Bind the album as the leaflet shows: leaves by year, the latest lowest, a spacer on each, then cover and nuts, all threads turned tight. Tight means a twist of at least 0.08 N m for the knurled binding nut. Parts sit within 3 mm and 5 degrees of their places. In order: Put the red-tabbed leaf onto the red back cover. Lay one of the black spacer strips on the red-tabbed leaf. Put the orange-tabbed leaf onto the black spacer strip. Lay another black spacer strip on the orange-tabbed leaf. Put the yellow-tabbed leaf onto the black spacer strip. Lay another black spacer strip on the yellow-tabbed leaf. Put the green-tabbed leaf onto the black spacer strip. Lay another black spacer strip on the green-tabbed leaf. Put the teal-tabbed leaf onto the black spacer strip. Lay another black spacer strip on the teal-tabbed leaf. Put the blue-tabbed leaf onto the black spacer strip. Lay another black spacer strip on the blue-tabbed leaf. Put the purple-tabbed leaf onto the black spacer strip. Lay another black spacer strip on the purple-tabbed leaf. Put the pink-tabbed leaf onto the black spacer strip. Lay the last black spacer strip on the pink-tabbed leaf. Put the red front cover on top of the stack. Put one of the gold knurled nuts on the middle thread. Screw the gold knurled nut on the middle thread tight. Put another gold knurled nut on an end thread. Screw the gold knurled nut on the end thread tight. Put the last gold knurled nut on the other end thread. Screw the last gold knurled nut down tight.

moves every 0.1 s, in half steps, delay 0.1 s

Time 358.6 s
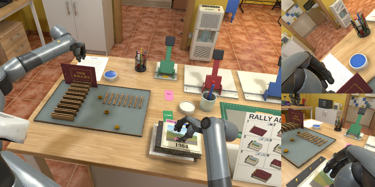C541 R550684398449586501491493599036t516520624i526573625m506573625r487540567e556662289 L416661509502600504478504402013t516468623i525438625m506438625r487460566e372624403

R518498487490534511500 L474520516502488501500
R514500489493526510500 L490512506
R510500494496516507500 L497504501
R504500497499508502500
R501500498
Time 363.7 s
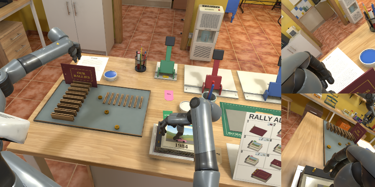C541 R539689400483598493415489551036t517521624i526573625m506573625r487540567e551660310 L411665513502600505486505401013t516468623i525438625m506438625r487460566e372626403

R516492495492534512500
R517492493490534511500
R516492495490534511500
R516494495492534512500e511500470
R514496494491532513500
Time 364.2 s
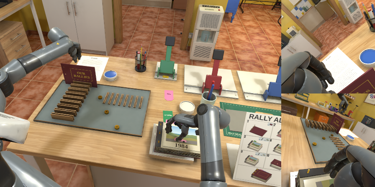C541 R544686399470595493437486576036t517521624i526573625m506573625r487540567e553662303 L411665513502600505486505401013t516468623i525438625m506438625r487460566e372626403

R514494494489534512500
R516496495490534511500
R517496493492534512500
R515496492491534513500
R515496492489534512500
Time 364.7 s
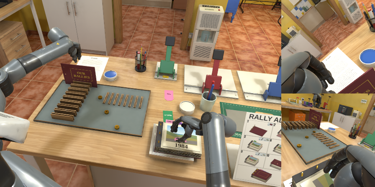C541 R547685398457590496466488593036t517521624i526573625m506573625r487540567e555662295 L411665513502600505486505401013t516468623i525438625m506438625r487460566e372626403

R514496494490534511500
R516498495490534511500
R514498494490532511500
R514496494492532512500
R514498494492532512500
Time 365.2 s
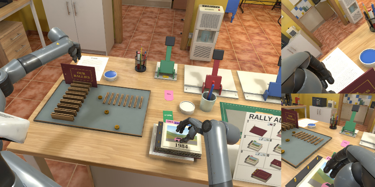C541 R551684396448585503498495600036t517521624i526573625m506573625r487540567e557662286 L411665513501600505486505401013t516468623i525438625m506438625r487460566e372626403

R512498495494526508500
R506498496495516506500
R504500497496508503500
hold
hold
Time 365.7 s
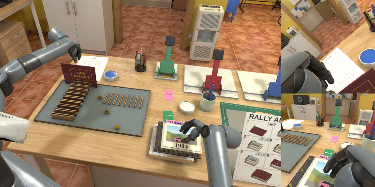C541 R553683396444582508515500599036t517521624i526573625m506573625r487540567e557662281 L411665513501600505486505401013t516468623i525438625m506438625r487460566e372626403

hold
L499512502
L499528502501498498500
L499544502
L498550504e496512498
Re504492497 L500546504
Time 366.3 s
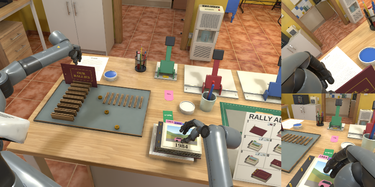C541 R553683396444582508515500599036t517521624i526573625m506573625r487540567e557662281 L411670513502600506487506401013t516468623i525438625m506438625r487460566e371628403

L501532503
L502518501
L501504498
hold
Lt501498500i500503500m500503500
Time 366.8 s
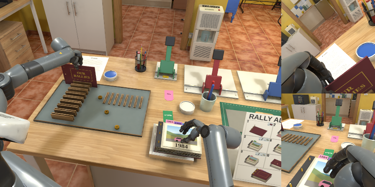C541 R553683396444582508515500599036t517521624i526573625m506573625r487540567e558661281 L411678514502600506487506401013t516468623i525438625m506438625r487460566e372631404

L500500500t501496500i499505500m500506500
Li499506500
Lt500496500i499506499m500506499
Lt500496500i499506499m500506499
Li500504500
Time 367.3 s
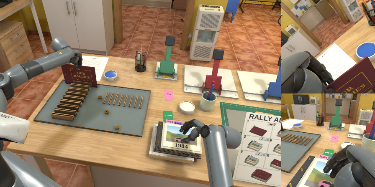C541 R553683396444582508515500599036t517521624i526573625m506573625r487540567e558661281 L411678514502600506487506401003t517464623i524445625m506444625r487460566e372631404

Lt500494498i500502499m500502499
Lt502482492i499508496m500507495r500500498
Lt504471486i499514493m500513492r500500497
Lt504471485i499515493m500514492r500500497
Lt504471486i499516493m500515492r500500497
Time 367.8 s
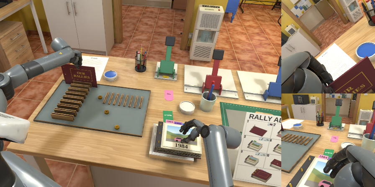C541 R553683396444582508515500599036t517521624i526573625m506573625r487540567e558661281 L411678514502600505487506401000t517461623i524447624m506447624r487460565e372631404

Lr500500497
R500498500502500501500t500504500i500497500m500497500 Lt505472486r500500497
R503494499502500505500t500510500i499491500m500491500 L500494500r500500497
R504488500503502511500t500504499i500498500m500498499 L501486498
R509478500506502519500t501514496i499493498m500493497r500500498 L504468497r500499498
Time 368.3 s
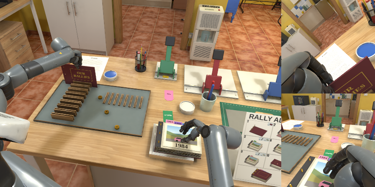C541 R554683396442581509515500599028t517525624i526569625m506569625r487540567e557661281 L411678514502600506487506401000t516460623i524447624m506447624r487460560e372630404

R512470499510504525500t500504500i500496500m500495500r500499500 L508450497
R514466498511504531500t500501501m500497501r500500501 L513428497
R515468497512502533500t499499501i500498500m500498501r500500501 L521416495500500500500r500499498
R518470496511502535500t501509497i500495498m500495498r500501499 L540420484503504495500
R517470498511502535500t500501500i500499500m500498500r500500499 L559436472504510488500
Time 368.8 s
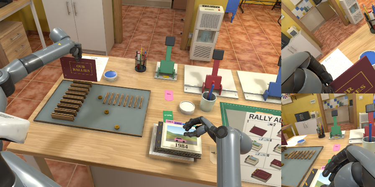C541 R556675396425564517519495598015t517531624i525563625m506563625r487540567e556664281 L413663513503600506487506401000t517460623i524447624m506447624r487459558e374626404

R515472497512502533500t501506499i500497500m500497499r500500499 L573468459505518482500e471490487
R513474496512502533500t501512496i500494499m500495498r500500497 L580498449507522477500e458498485
R516474495512502533500t500497501i500501501m500501501r500500501 L582520445507524472500e456508484
R517476493512500533500t499492502i500503501 L583530444508524471500
R520480492511498535500m500504502 L585528440508522471500
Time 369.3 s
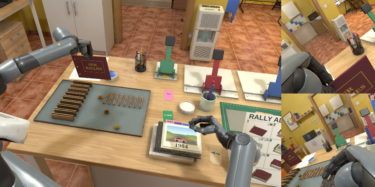C541 R560666395410535525523491597000t518542621i524558624m506558623r487540565e554669283 L434656502521597510473516405000t517460622i524447624m506447624r487458556e366624401

R522482491511498535500 L582524436507518470500
R525482490512498533500 L579520435508516468500
R528482490512498533500 L579516430508514466500
R531484489512498533500 L576512427508512468500
R531486487513496531500 L575508424508510468500
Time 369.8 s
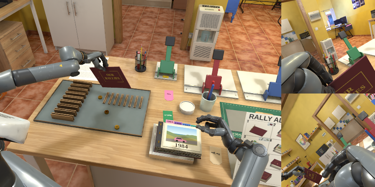C541 R566660393403502525525487596013t517532623i525561625m506561625r487540567e551673288 L457661485548587513465533412000t517460622i524447624m506447624r487458556e358630398

R529488488513496531500 L576506422508508466500
R523488490512496529500 L574504421508508466500
R508488493509496522500 L572502420507506465500
R495488497506498514500 L568498420506504467500e529616483
R494494499 L566494419504502471500e538608479
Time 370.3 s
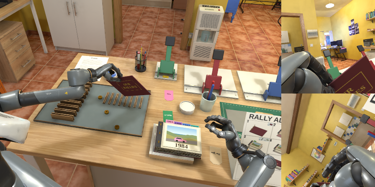C541 R572656390406473520525484595013t517532623i525561625m506561625r487540567e549676293 L478661464572568515471549418000t517460622i524447624m506448624r487458556e358653396

L565488417502500474500t505472486i499517492m500513492r500499500e546600476
L562484415499500479500e549584478
R500500500 L557480415496498482500e549564483
L553474410491496486500
L548470407488496494500
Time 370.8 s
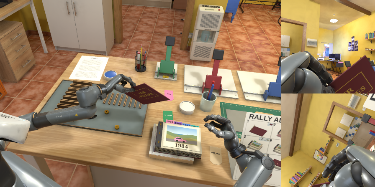C541 R572655390407471520526483595013t517532623i525561625m506561625r487540567e548677293 L495658442585551515482554418000t517460622i524447624m506448624r486457556e370676391

L543462407484496501500
L539460407481494506500e561488522
L537458406477492510500e574478527
L536458408476492512500e589474523
L543464412477492513500e599474517
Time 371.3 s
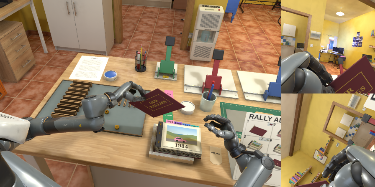C541 R572655390406471520526483595013t517532623i525561625m506561625r487540567e548677293 L507649417583554512487539409000t517460622i524447624m506448624r486457556e387677394

L546474423481494511500e601474509
L543486448487496507500
L533496472494498504500
L516500490
hold
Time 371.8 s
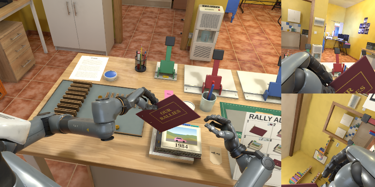C541 R572655390407471520526483595013t517532623i525561625m506561625r487540567e548677293 L518643400578562507489524404000t517460622i524447624m506448624r486457556e409672395

hold
hold
R490496502497498501500e503496490
R476492503493498501500
R463490506490498502500
